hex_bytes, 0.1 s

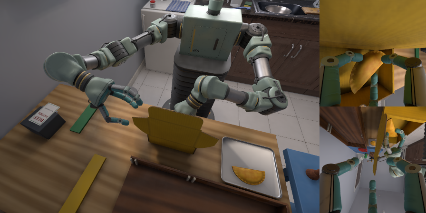R -90 374 278, 83 49 -28, 47 -31 83, 74, tips 0 -45 147, 39 22 147, -39 22 147. L 39 549 300, -56 77 -32, -73 -63 -25, 51, tips 0 30 139, 32 -14 137, -32 -14 138. Base. Camera 630, 0 79 61, 100 0 0

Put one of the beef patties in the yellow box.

7FA7F67FF7FD7F481A7A78008008008008008008008008007F37A8870800800800BE2800800800800800800800800800800800800
